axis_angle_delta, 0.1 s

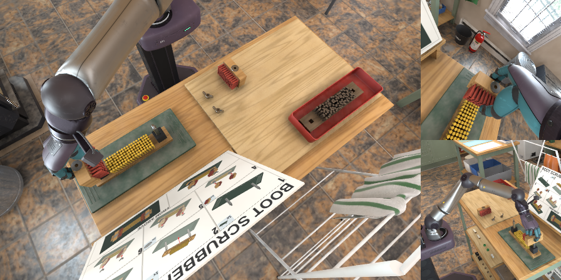R 513 -443 142, 0 2 -100, 0 -100 -2, 52, tips 15 11 124, 24 78 125, 6 78 125, -10 43 56, -22 42 51. Base. Camera 783 -242 660, -26 19 -95, 57 82 1

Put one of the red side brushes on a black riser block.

position: -0.1 0.1 -1.2; rotation: 0.70 -0.71 -0.11 0.1; gripper: 3.7; thumb: 0.2 3.0 -0.6; index: -0.2 -1.6 -0.3; middle: -0.1 -1.5 -0.4; ring: 0.0 0.0 0.1; little: 0.0 0.0 0.0
base: 0.0 0.0 0.0
